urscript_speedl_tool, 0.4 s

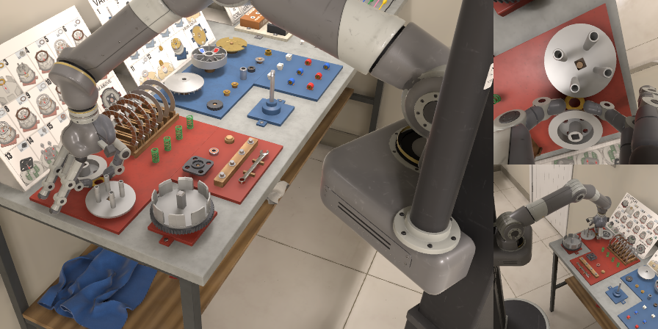R -331 831 1003, 0 100 0, -78 0 -62, 28, tips 0 -28 158, 30 115 166, 0 23 160, -30 115 166. Base. Camera 862, 0 61 79, 100 -1 0

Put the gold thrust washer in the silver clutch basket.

speedl(in_tool([0.043, -0.019, -0.169, 0.00, 0.00, 0.02]), a=5)
rq_move(233)
set_thumb([0.000, 0.004, -0.003])
set_index([0.000, -0.014, 0.009])
set_middle([0.000, -0.004, 0.000])
set_ring([0.000, -0.014, 0.009])
set_base([0.000, 0.000, 0.000])
